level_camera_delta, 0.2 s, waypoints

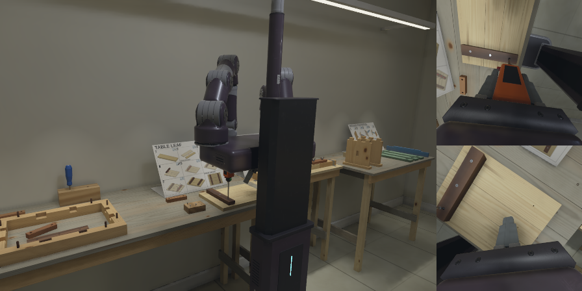R 164 510 1564, -40 91 8, 20 0 98, 0. L 59 400 1404, 1 100 1, 55 1 -83, 46. Base. Camera 1414, 0 20 98, 100 -2 0

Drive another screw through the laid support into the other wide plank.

R500500500500500500501 L500508499500501500490 B500500500
